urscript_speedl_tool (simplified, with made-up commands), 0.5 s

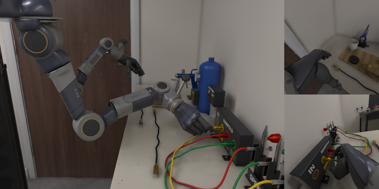R 238 332 676, 80 58 -15, -9 -14 -99, 0, tips 16 42 105, 18 59 108, 7 45 62, -10 43 56, -22 42 51. L -35 261 1238, 37 88 -30, -62 0 -79, 96, tips 15 12 123, 21 -106 124, 4 -106 125, -13 -107 122, -28 -104 102. Base. Camera 1179, 0 29 96, 100 0 0

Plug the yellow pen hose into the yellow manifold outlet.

right: speedl(in_tool([-0.007, 0.006, -0.007, 0.00, 0.00, 0.00]), a=5)
right: rq_move(255)
right: set_thumb([0.000, 0.000, 0.000])
right: set_index([0.000, 0.003, 0.002])
right: set_middle([0.000, 0.000, 0.000])
right: set_ring([0.000, 0.000, 0.000])
right: set_little([0.000, 0.000, 0.000])
left: speedl(in_tool([0.001, 0.000, 0.001, 0.00, 0.00, 0.00]), a=5)
left: rq_move(0)
left: set_thumb([0.000, 0.000, 0.000])
left: set_index([0.000, 0.000, 0.000])
left: set_middle([0.000, 0.000, 0.000])
left: set_ring([0.000, 0.000, 0.000])
left: set_little([0.000, 0.000, 0.000])
set_base([0.001, 0.000, 0.002])
